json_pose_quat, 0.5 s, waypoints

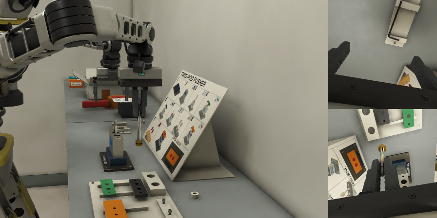R 396 -226 199, 0 0 -100, -100 1 0, 9. L 383 256 142, 0 0 -100, 100 0 0, 110. Base. Camera 193 -1206 436, 26 94 -22, 97 -26 3
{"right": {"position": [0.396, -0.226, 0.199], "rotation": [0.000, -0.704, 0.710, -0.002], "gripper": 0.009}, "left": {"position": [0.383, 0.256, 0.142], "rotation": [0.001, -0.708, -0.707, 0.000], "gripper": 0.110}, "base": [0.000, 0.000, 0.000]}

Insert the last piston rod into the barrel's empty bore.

{"right": {"position": [0.357, -0.093, 0.210], "rotation": [0.003, -0.704, 0.710, 0.000], "gripper": 0.000}}
